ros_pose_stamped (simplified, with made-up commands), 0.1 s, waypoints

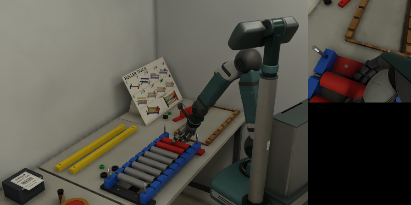R 484 44 54, 36 61 -71, 21 -79 -57, 42, tips 15 18 124, 24 75 126, 6 75 126. Base. Camera -640 1079 955, 71 -57 -41, -63 -77 -2
pose: {position: {x: 0.4844, y: 0.0440, z: 0.0544}, orientation: {x: -0.923, y: -0.044, z: -0.208, w: 0.320}}
gripper: {position: 0.0415}
thumb: {thumb_x: 0.0154, thumb_y: 0.0184, thumb_z: 0.1242}
index: {index_x: 0.0235, index_y: 0.0748, index_z: 0.1255}
middle: {middle_x: 0.0062, middle_y: 0.0751, middle_z: 0.1257}
base: {forward: 0.0000, left: 0.0000, turn_left: 0.000}

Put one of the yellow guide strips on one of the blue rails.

pose: {position: {x: 0.4865, y: 0.0418, z: 0.0696}, orientation: {x: -0.923, y: -0.044, z: -0.208, w: 0.320}}
gripper: {position: 0.0406}
thumb: {thumb_x: 0.0154, thumb_y: 0.0194, thumb_z: 0.1240}
index: {index_x: 0.0234, index_y: 0.0747, index_z: 0.1255}
middle: {middle_x: 0.0059, middle_y: 0.0757, middle_z: 0.1259}
base: {forward: -0.0001, left: 0.0000, turn_left: 0.000}
